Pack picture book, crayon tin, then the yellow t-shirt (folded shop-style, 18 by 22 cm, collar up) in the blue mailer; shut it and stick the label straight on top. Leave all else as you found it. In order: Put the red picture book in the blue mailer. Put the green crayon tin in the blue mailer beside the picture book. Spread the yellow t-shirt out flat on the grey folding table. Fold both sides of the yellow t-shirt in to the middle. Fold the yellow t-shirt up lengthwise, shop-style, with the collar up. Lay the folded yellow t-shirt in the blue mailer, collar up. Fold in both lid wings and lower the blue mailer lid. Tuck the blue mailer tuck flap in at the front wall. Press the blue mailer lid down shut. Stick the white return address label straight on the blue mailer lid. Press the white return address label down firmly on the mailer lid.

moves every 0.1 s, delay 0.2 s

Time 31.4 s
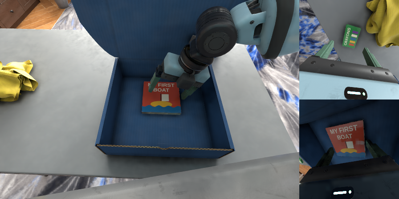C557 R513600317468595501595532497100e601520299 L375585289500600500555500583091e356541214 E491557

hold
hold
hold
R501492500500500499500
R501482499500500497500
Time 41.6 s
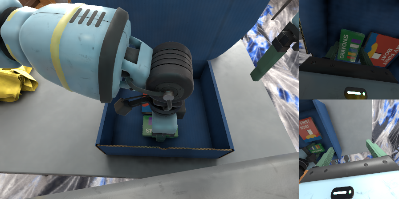C557 R566563301499600500600501496100e634516264 L508603290500600500504500600059e432531291 E491557

L500505500
hold
hold
hold
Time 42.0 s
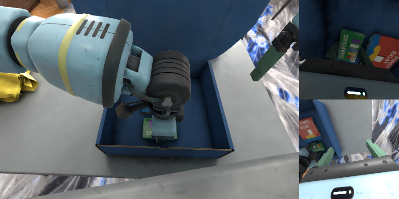C557 R566563301499600500600501496100e634516264 L508606290500600500504500600059e432533292 E491557

L499501500
L499502500500500500513
L500502500
hold
hold
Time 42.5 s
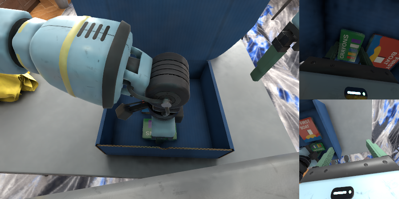C557 R566563301499600500600501496100e634516264 L507607290500600500504500600059e432533292 E491557

hold
hold
L500493500
L500484500
L500475500
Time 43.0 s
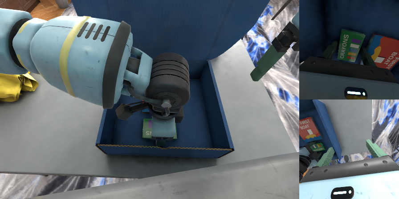C557 R566563301499600500600501496100e634516264 L508607290500600500504500600072e432533292 E491557

L500468500500500500503
L498463502500502500503e496478495
L495461503500505500500
L489459504500507500500
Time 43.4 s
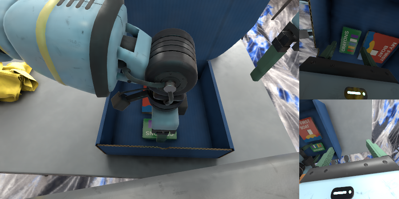C557 R566563301499600500600501496100e634516264 L507595290500600500504500600075e431528291 E491557

L483460505500507500504
L478464505500508500500
L476470504499508501500
L475478503499510501500
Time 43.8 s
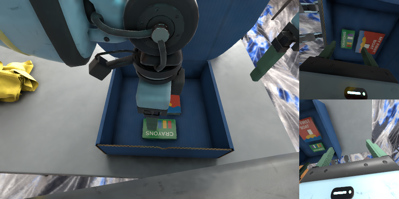C557 R566563301499600500600501496100e634516264 L502577292501600501514499599079e425519288 E491557

L474485503500511500500
L472489502500512500500
L470490501500513500500e473499489
L468491501500513500500e472501488
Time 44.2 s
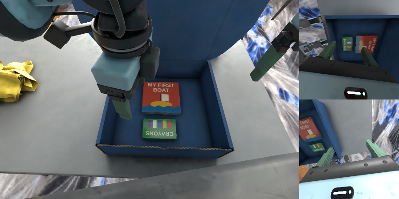C557 R566563301499600500600501496100e634516264 L490568294500600500530500596079e415517284 E491557

L466491501500513501500e471503487
L464492502499513501500e470503485
L462493502499513500500
L460494501500513500500
